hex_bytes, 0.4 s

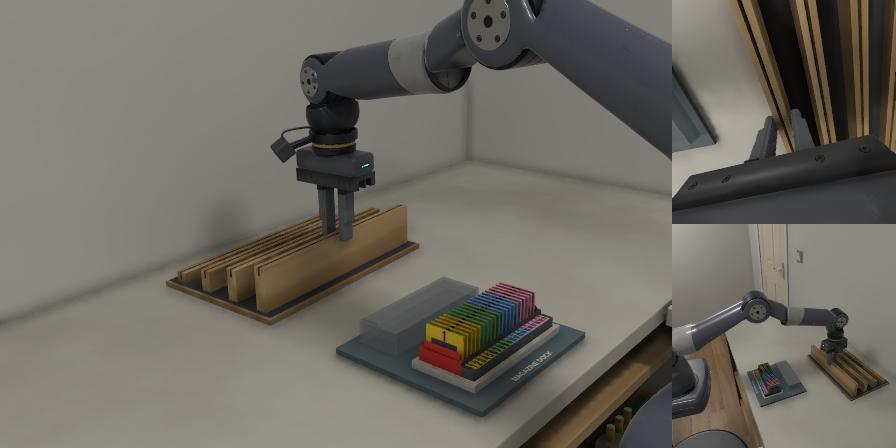R -10 380 1057, 1 100 -1, -77 1 64, 21. Base. Camera 458, -1 33 94, 100 3 0

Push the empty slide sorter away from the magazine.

7FE834806800800800CEE800800800
